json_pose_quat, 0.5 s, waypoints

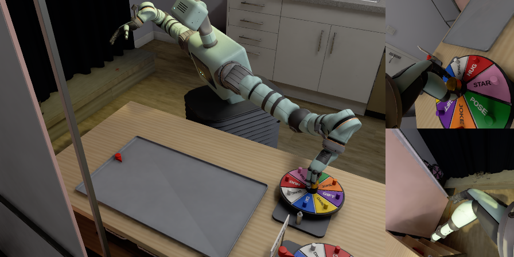R 470 -286 211, 61 68 -42, 58 -74 -34, 81, tips 13 -10 103, 18 89 104, 3 90 105. L 160 779 78, -1 0 -100, -94 -35 1, 21, tips 14 -17 104, 13 -63 105, 5 -37 57. Base. Camera 824 1358 881, -33 -74 -59, -91 42 -2
{"right": {"position": [0.470, -0.286, 0.211], "rotation": [0.310, -0.821, -0.189, -0.441], "gripper": 0.081, "thumb": [0.013, -0.010, 0.103], "index": [0.018, 0.089, 0.104], "middle": [0.003, 0.090, 0.105]}, "left": {"position": [0.160, 0.779, 0.078], "rotation": [0.004, 0.821, -0.571, -0.004], "gripper": 0.021, "thumb": [0.014, -0.017, 0.104], "index": [0.013, -0.063, 0.105], "middle": [0.005, -0.037, 0.057]}, "base": [0.000, 0.000, 0.000]}

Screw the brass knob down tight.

{"right": {"position": [0.470, -0.287, 0.211]}, "left": {"position": [0.160, 0.778, 0.078], "rotation": [0.003, 0.998, -0.061, -0.004], "gripper": 0.023, "thumb": [0.013, -0.015, 0.104], "index": [0.012, -0.064, 0.105], "middle": [0.005, -0.037, 0.062]}, "base": [0.000, 0.000, -0.001]}
